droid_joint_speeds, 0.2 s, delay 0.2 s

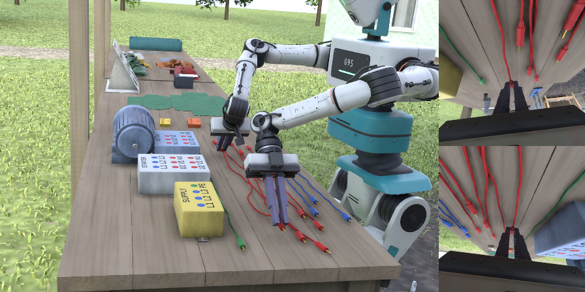R joints 93 8 -122 75 88 -103 -17, 472 -222 857, -9 -70 -71, 99 -13 1, 12. L joints 95 34 -121 82 65 -93 -43, 542 403 871, 8 70 -71, -99 11 -1, 11. Torso joints 355. Base. Camera 1061 1375 1369, -33 -90 -29, -94 32 7

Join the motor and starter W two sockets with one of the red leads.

[0.38, 0.47, 0.36, 0.40, 0.13, 0.23, 0.53, 1.00, 0.23, 0.06, 0.53, -0.02, 0.51, -0.06, 0.32, 1.00, 0.006, 0.000, 0.000, 0.00]
